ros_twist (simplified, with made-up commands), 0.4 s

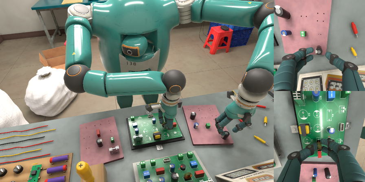R 433 40 52, -9 0 -100, -100 0 9, 5, tips 0 -11 145, 12 11 147, -12 11 146. L 522 260 65, 0 1 -100, 18 98 1, 31, tips 0 25 146, 12 -23 147, -12 -24 147. Base. Camera 808 -127 594, -73 11 -67, 19 98 -4

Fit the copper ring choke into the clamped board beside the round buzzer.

right_twist: {linear: {x: 0.000, y: 0.000, z: -0.007}, angular: {x: -0.01, y: -0.04, z: -0.05}}
right_gripper: {position: 0.000}
right_thumb: {thumb_x: 0.000, thumb_y: 0.000, thumb_z: 0.000}
right_index: {index_x: 0.000, index_y: 0.000, index_z: 0.000}
right_middle: {middle_x: 0.000, middle_y: 0.000, middle_z: 0.000}
left_twist: {linear: {x: 0.000, y: -0.001, z: -0.017}, angular: {x: 0.00, y: 0.00, z: 0.00}}
left_gripper: {position: 0.028}
left_thumb: {thumb_x: 0.000, thumb_y: -0.005, thumb_z: -0.002}
left_index: {index_x: 0.000, index_y: 0.005, index_z: -0.002}
left_middle: {middle_x: 0.000, middle_y: 0.006, middle_z: -0.002}
cmd_vel: {linear: {x: 0.000, y: 0.000}, angular: {z: 0.000}}
